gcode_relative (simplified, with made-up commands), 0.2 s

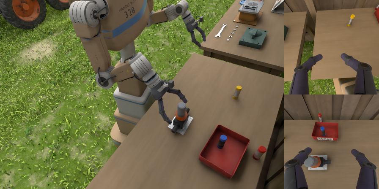R 434 -378 1074, 66 -14 -73, -23 -97 -2, 109, tips 0 -63 146, 0 63 146. L 417 193 1041, 61 -13 -78, -21 -98 0, 50, tips 0 33 146, 0 -33 146. Base. Camera 556 -841 1711, -35 58 -74, 91 40 -11

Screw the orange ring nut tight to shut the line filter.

M2
